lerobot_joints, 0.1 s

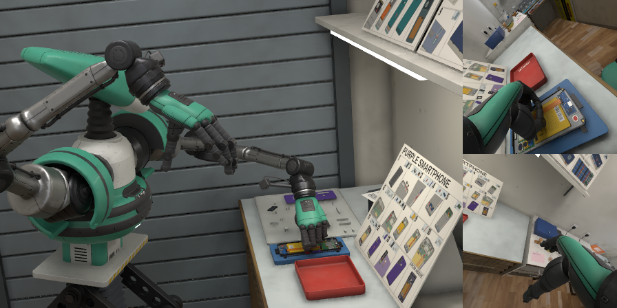R joints 20 118 20 94 -65 83 -167, 415 -413 1301, 0 0 -100, 100 0 0, 96, tips 15 -12 123, 21 106 124, 4 106 125, -13 107 122, -28 104 102. L joints 55 65 -59 102 98 -58 -46, 476 218 867, 1 -1 -100, -34 94 -1, 0, tips 17 -39 106, 20 -51 108, 7 -44 69, -10 -41 61, -21 -40 56. Torso joints 256. Base. Camera 797 -1554 1650, -26 93 -27, 96 25 -9
{"right_j1.pos": 20.0, "right_j2.pos": 117.6, "right_j3.pos": 20.4, "right_j4.pos": 94.0, "right_j5.pos": -65.1, "right_j6.pos": 83.3, "right_j7.pos": -167.0, "right_grip.pos": 100, "right_thumb_x.pos": 14.9, "right_thumb_y.pos": -12.0, "right_thumb_z.pos": 123.1, "right_index_x.pos": 21.1, "right_index_y.pos": 105.6, "right_index_z.pos": 124.2, "right_middle_x.pos": 3.9, "right_middle_y.pos": 106.3, "right_middle_z.pos": 125.3, "right_ring_x.pos": -12.5, "right_ring_y.pos": 106.7, "right_ring_z.pos": 121.6, "right_little_x.pos": -28.1, "right_little_y.pos": 104.4, "right_little_z.pos": 102.2, "left_j1.pos": 55.2, "left_j2.pos": 64.8, "left_j3.pos": -58.6, "left_j4.pos": 101.6, "left_j5.pos": 98.3, "left_j6.pos": -58.0, "left_j7.pos": -46.0, "left_grip.pos": 0, "left_thumb_x.pos": 17.5, "left_thumb_y.pos": -39.4, "left_thumb_z.pos": 106.1, "left_index_x.pos": 19.6, "left_index_y.pos": -50.7, "left_index_z.pos": 107.7, "left_middle_x.pos": 6.7, "left_middle_y.pos": -44.0, "left_middle_z.pos": 69.1, "left_ring_x.pos": -10.1, "left_ring_y.pos": -40.9, "left_ring_z.pos": 61.5, "left_little_x.pos": -21.1, "left_little_y.pos": -40.2, "left_little_z.pos": 55.6, "t1.pos": 256.2, "forward.pos": 0.0, "left.pos": 0.0, "turn_left.pos": 0.0}

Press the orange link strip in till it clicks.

{"right_j1.pos": 19.8, "right_j2.pos": 117.7, "right_j3.pos": 20.5, "right_j4.pos": 94.0, "right_j5.pos": -65.0, "right_j6.pos": 83.2, "right_j7.pos": -167.0, "right_grip.pos": 100, "right_thumb_x.pos": 14.9, "right_thumb_y.pos": -12.0, "right_thumb_z.pos": 123.1, "right_index_x.pos": 21.1, "right_index_y.pos": 105.6, "right_index_z.pos": 124.3, "right_middle_x.pos": 3.9, "right_middle_y.pos": 106.3, "right_middle_z.pos": 125.3, "right_ring_x.pos": -12.6, "right_ring_y.pos": 106.7, "right_ring_z.pos": 121.6, "right_little_x.pos": -28.1, "right_little_y.pos": 104.3, "right_little_z.pos": 102.2, "left_j1.pos": 54.8, "left_j2.pos": 64.5, "left_j3.pos": -58.8, "left_j4.pos": 101.1, "left_j5.pos": 98.2, "left_j6.pos": -57.7, "left_j7.pos": -46.5, "left_grip.pos": 0, "left_thumb_x.pos": 17.5, "left_thumb_y.pos": -42.5, "left_thumb_z.pos": 104.7, "left_index_x.pos": 19.8, "left_index_y.pos": -47.5, "left_index_z.pos": 106.0, "left_middle_x.pos": 6.7, "left_middle_y.pos": -44.0, "left_middle_z.pos": 67.6, "left_ring_x.pos": -10.1, "left_ring_y.pos": -41.4, "left_ring_z.pos": 60.0, "left_little_x.pos": -21.3, "left_little_y.pos": -40.3, "left_little_z.pos": 55.0, "t1.pos": 256.2, "forward.pos": 0.0, "left.pos": 0.0, "turn_left.pos": 0.0}
